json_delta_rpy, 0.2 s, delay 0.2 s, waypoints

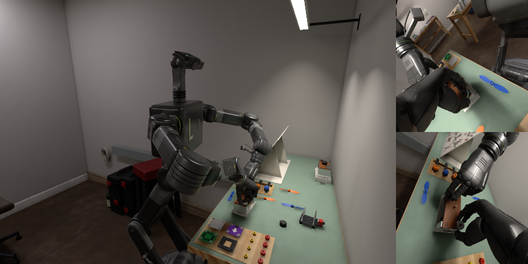R 340 -88 927, 0 -1 -100, 54 84 -1, 26, tips 14 26 124, 24 66 125, 6 67 126, -10 41 60, -22 40 54. L 327 22 928, 0 1 -100, 47 88 1, 27, tips 16 -25 125, 24 -67 126, 6 -68 126, -10 -42 57, -22 -42 52. Base. Camera 437 -945 1463, -34 91 -25, 94 35 0

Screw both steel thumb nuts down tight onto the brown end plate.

{"right": {"position": {"x": 2.3, "y": 0.6, "z": 1.0}, "rotation": {"roll": 0.3, "pitch": -0.1, "yaw": 29.5}, "grip": 0.28, "thumb": {"thumb_x": 0.1, "thumb_y": 0.3, "thumb_z": 0.0}, "index": {"index_x": 0.0, "index_y": 0.5, "index_z": 0.0}, "middle": {"middle_x": 1.0, "middle_y": -0.2, "middle_z": -1.0}, "ring": {"ring_x": 0.0, "ring_y": -2.0, "ring_z": 4.8}, "little": {"little_x": 0.9, "little_y": -0.8, "little_z": 4.2}}, "left": {"position": {"x": 0.0, "y": 0.6, "z": 0.1}, "rotation": {"roll": -0.1, "pitch": -0.1, "yaw": 29.6}, "thumb": {"thumb_x": 0.2, "thumb_y": -0.3, "thumb_z": 0.0}, "index": {"index_x": 0.5, "index_y": 0.3, "index_z": 0.0}, "middle": {"middle_x": 0.0, "middle_y": -0.1, "middle_z": 0.0}, "ring": {"ring_x": 1.0, "ring_y": 3.1, "ring_z": 7.3}, "little": {"little_x": 0.4, "little_y": 1.9, "little_z": 5.7}}, "base": {"forward": 0.0, "left": -0.1, "turn_left": 0.0}}
